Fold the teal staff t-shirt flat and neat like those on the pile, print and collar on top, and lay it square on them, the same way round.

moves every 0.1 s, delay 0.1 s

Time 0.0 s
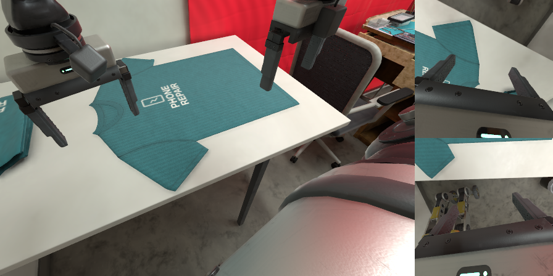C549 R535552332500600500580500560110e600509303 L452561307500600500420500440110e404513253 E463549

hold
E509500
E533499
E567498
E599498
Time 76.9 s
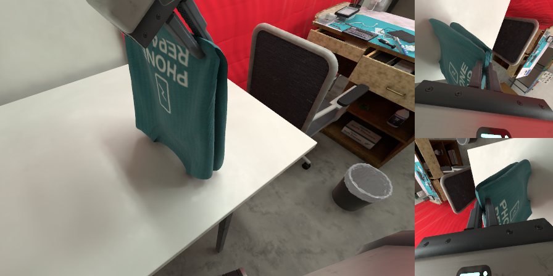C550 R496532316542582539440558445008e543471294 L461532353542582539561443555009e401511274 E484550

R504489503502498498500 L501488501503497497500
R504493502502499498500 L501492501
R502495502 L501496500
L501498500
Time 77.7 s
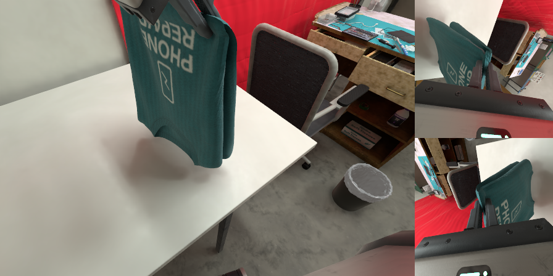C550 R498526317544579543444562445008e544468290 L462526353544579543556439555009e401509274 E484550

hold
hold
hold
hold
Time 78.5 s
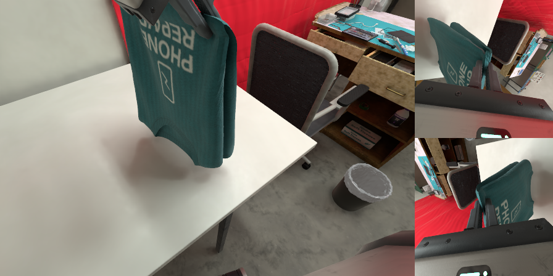C550 R498526317544579543444562445008e544468290 L462526353544579543557439555009e401509274 E484550

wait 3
B498500498
B489500490
B475500478
R502499497 B461501466
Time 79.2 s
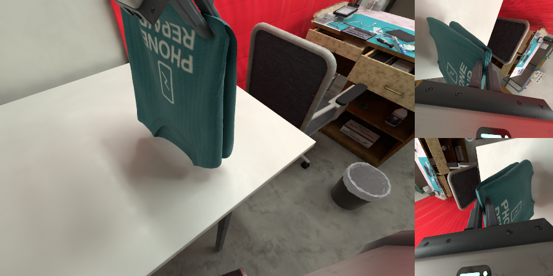C550 R498526317544579543444562445008e544468289 L462527353544579543556439555009e401509273 E484550

B451502457
L501499499 B444503451
L501500500 B441503448
R501499499 B441503448
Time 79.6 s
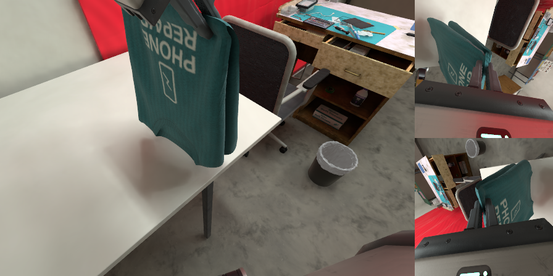C550 R498526317544579543444562445008e544468290 L462526353544579543556439555009e401509274 E484550

B446502452
B455502460
L498500501 B466501470
R498501502 B480501481
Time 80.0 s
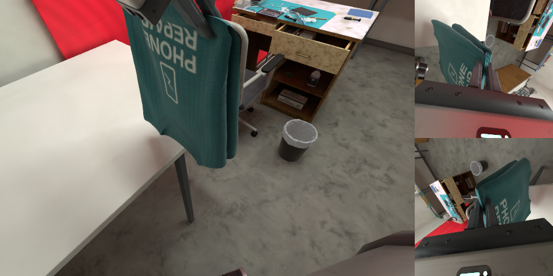C550 R498526317544579543444562445008e544468290 L463526353544579543556439555009e400509274 E484550

R498501502 L498500501 B492500493
B495500500
L498501501 B488500501
B477500500
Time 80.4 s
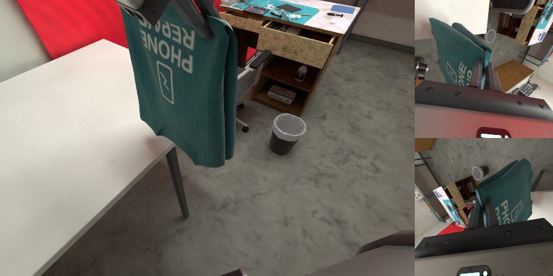C550 R498526317544579543444562445008e544468290 L462526353544579543556439556009e401509273 E484550

R501498496 B467500500
B458500500
B452500500
R500499499 B446500500
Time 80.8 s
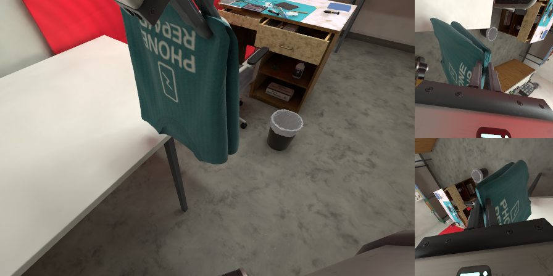C550 R498526317544579543444562445008e544468290 L462526353544579543556439556009e401509273 E484550

B441500500
B436500500
B433500500
B432500499
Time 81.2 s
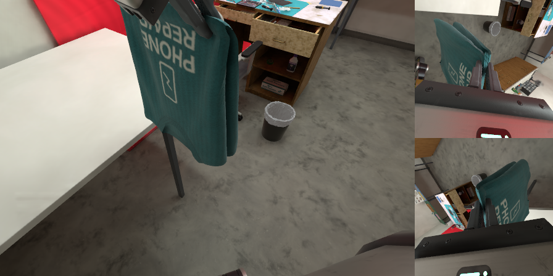C550 R498526317544579543444562445008e544468290 L462526353544579543556439555009e401509274 E484550

B432500499
B432500500
B433500500
B436500500
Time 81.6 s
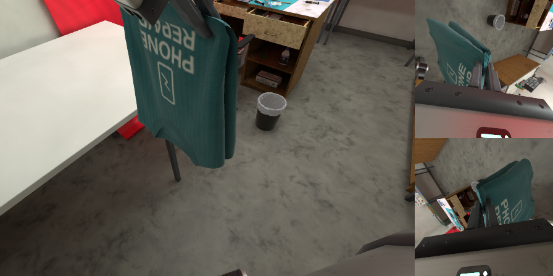C550 R498526317544579543444562445008e544468290 L462526353544579543556439555009e400509274 E484550

B440500500
B445500500
B451500500
B459500500
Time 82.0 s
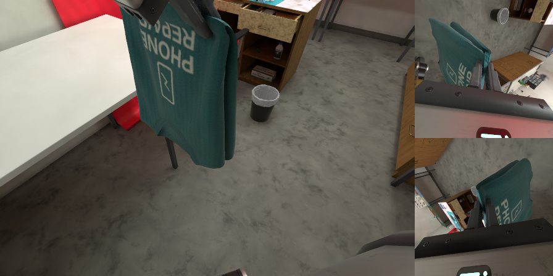C550 R498526317544579543444562445008e544468290 L462526353544579543556438555009e400509274 E484550

B466500500
B474500500
B483500500
B492500500
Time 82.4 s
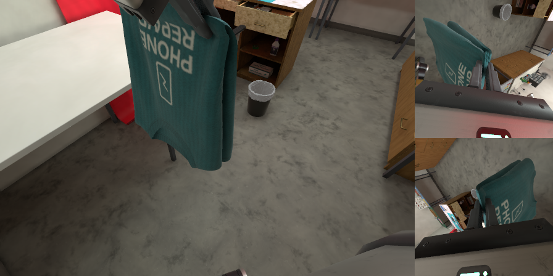C550 R498526317544579543444562445008e544468290 L462526353544579543556438555009e400509274 E484550

hold
hold
hold
hold
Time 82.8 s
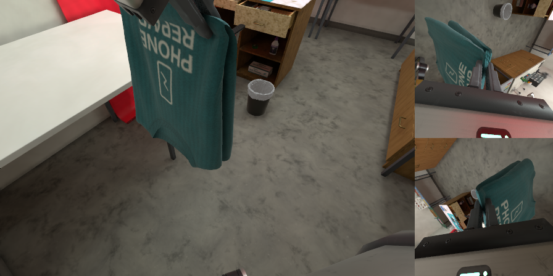C550 R498526317544579543444562445008e544468290 L462526353544579543556439556009e401509274 E484550

hold
hold
hold
hold
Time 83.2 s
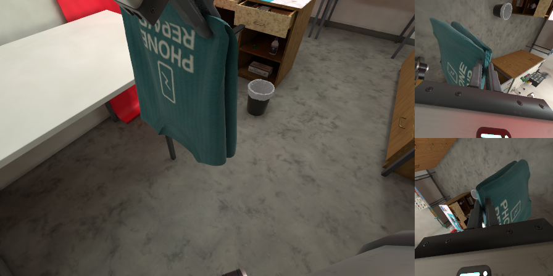C550 R498526317544579543444562445008e544468290 L462526353544579543556439555009e401509274 E484550

hold
hold
hold
hold
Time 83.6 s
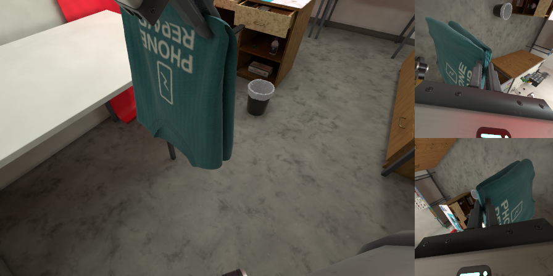C550 R498526317544579543444562445008e544468290 L462526353544579543556439555009e401509274 E484550

hold
hold
hold
hold
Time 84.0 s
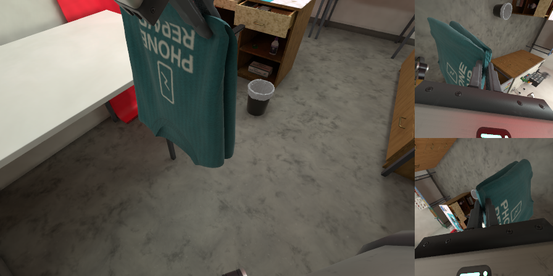C550 R498526317544579543444562445008e544468290 L462526353544579543556439555009e401509274 E484550

hold
hold
hold
hold
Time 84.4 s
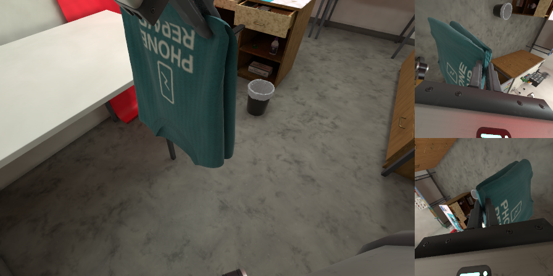C550 R498526317544579543444562445008e544468290 L462526353544579543556439555009e401509274 E484550

hold
hold
R500500501500499500500 L499500500
R499501501 L498501500501499500500
R499502502500498500500 L497501501501498500500
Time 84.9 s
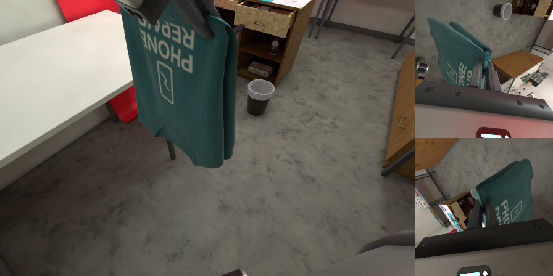C550 R498526318544579543444562444008e544468290 L462526353544579543556438556009e400509274 E484550

R498502504500498500500 L496502501500498500500
R498502506500497500500 L495502502500498500500
R498503507501496500500 L493504502501497500500
R497504508501496500500 L492504502501496500500
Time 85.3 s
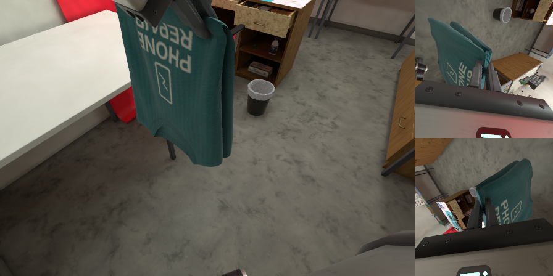C550 R497527320542579545447562442008e544469291 L460527354542579545554438558009e399509273 E484550

R496505509500495500500 L491505503501495500500
R496506511500494500500 L489506504500494499500
R495507513500493500500 L488507503500493499500
R494507514500493500500 L486507504501493500500
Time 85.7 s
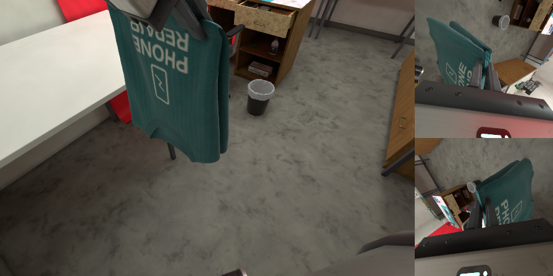C550 R495530324538579549452562438008e544470293 L456530355539578549548438562009e397511272 E484550

R494508515501492500500 L485507504501492500500
R493508517501491500500 L485508504500491500500
R493509517500491500500 L484508504500491500500
R492509518500491500500 L484509504501491499500
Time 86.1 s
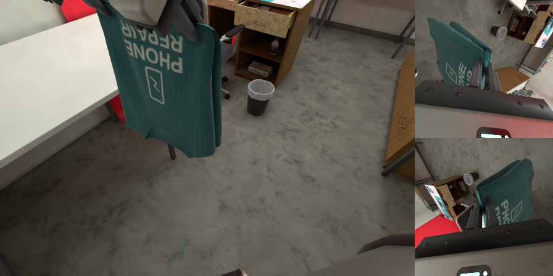C550 R492533331532578553460562433008e544473296 L449533357532578553540438567009e395512270 E484550

R492509518501491500500 L484509504501491499500
R491509518501491500500 L484509504500490500500
R491509518500491500500 L485509504500490500500e497498497
R492509518500491500500 L486509504501491500500
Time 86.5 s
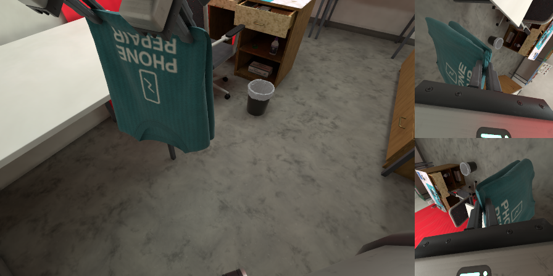C550 R488538339525578557469563428008e545476300 L442538359524578558531438572009e392513268 E484550

R491509518501490500500 L486508503501491499500
R490508518501490500500 L485509503500490499500
R490508518501491500500 L486509503500490500500
R491509519501491500500e498506505 L487509503500491500500
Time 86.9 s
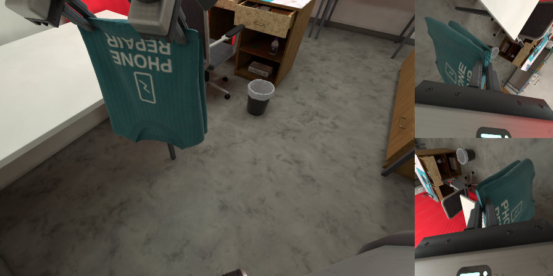C550 R484541347516578561480563425008e545480303 L436542360516578561520437575009e390513266 E484550

R491509519500491500500 L487509503501491500500
R489509518500491500500 L486509504501490500500
R489509519501491500500 L486509504500490500500
R489509519501490500500 L487508503500491499500
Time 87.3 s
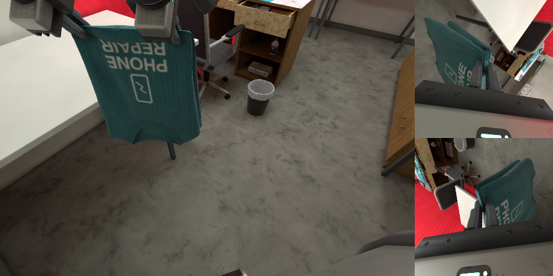C550 R480546355508577563490563423008e544484306 L430546362507577563510436577009e389515266 E484550

R489509518500491500500 L488508503500491499500
R489508518500491500500 L488508503501491500500
R489508517501491500500 L489508502501491500500
R491507516501492500500 L490508502500492500500
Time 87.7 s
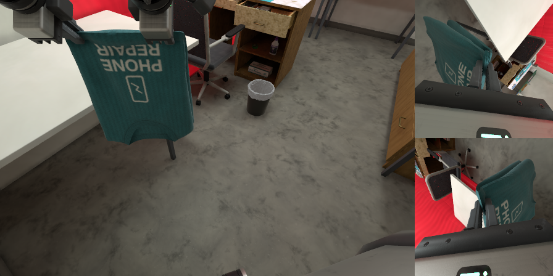C550 R475550364499577564501564423008e543489309 L425549363499577564499436577009e389516266 E484550

R491506514501493500500 L491507502500492500500
R491506512500494500500 L493506502500493500500
R492505511500495501500 L494505502500494500500
R494504509500495501500 L494504502501495500500
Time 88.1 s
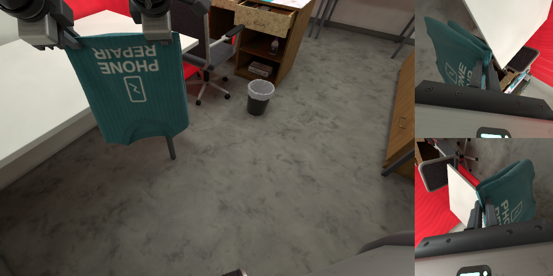C550 R471553370493577563509564424008e541493311 L421553364492577563491436576009e390517266 E484550

R495504508501496500500 L495504501501496500500
R496503507501497500500 L496503501500497500500
R496502505500497500500 L497502501500497500500
R498501503
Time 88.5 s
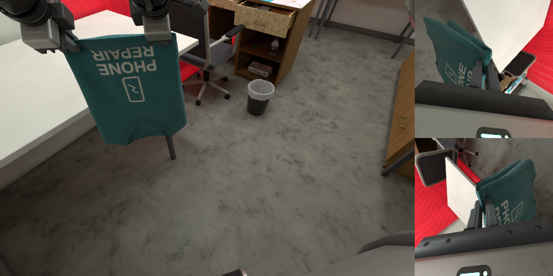C550 R469554373489576563513564425008e541496313 L419554364489577563487436576009e390517267 E484550

R499501501500499500500 L499500500
R499500500 L499500500500499499500e500496499
hold
R500500500
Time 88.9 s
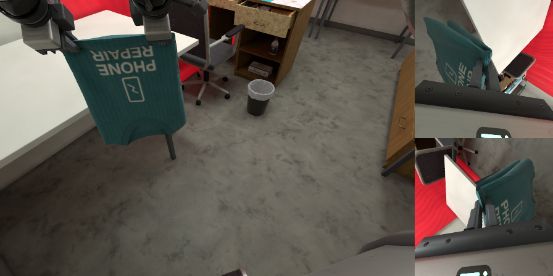C550 R468554374488577563514564425008e540497313 L419555365488577563486436575009e390517267 E484550

hold
hold
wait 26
Le499511501
Le499524503
